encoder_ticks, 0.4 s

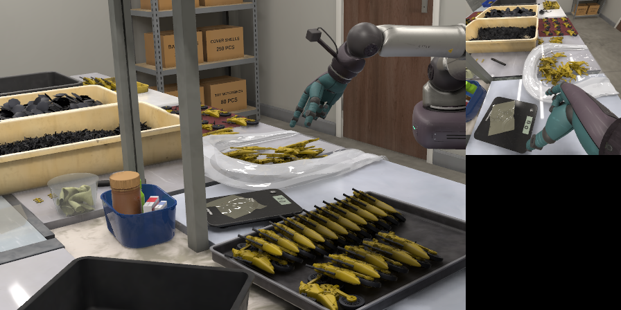R joints -103 70 -90 74 -138 -71 -67, 434 477 191, 41 41 -81, 40 -89 -24, 72, tips 15 -12 123, 15 106 124, 6 43 74, -9 40 66, -21 39 59. Torso joints 561. Camera 267 1987 570, 20 -94 -29, -98 -20 -4
874,2839,1029,2886,473,1241,1288,72,15,-12,123,15,106,124,6,43,74,-9,40,66,-21,39,59,561

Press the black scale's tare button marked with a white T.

done
